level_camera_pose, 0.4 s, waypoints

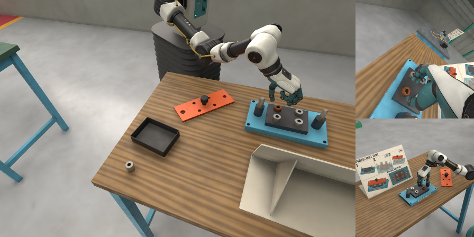R 335 541 561, 3 100 0, 94 -3 -35, 41, tips 15 19 124, 24 75 125, 6 75 125, -10 40 66, -21 39 60. Base. Camera 637, -5 74 67, 100 7 0
R584635390503600500594497465041t500500500i500500500m500500500r500500500l500500500 B500500500

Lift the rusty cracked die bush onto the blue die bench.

R584645391503600499593497464042m501500500
